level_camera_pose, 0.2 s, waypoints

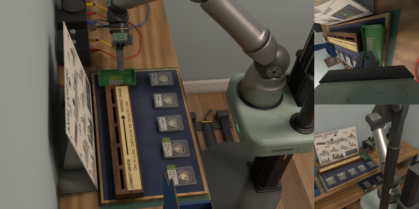R -45 1156 1130, 10 74 -66, -11 67 73, 14. Camera 2043, 5 76 64, 100 -7 0
R489789533510574434489567573014

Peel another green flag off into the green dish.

R500786516510574434489567573014
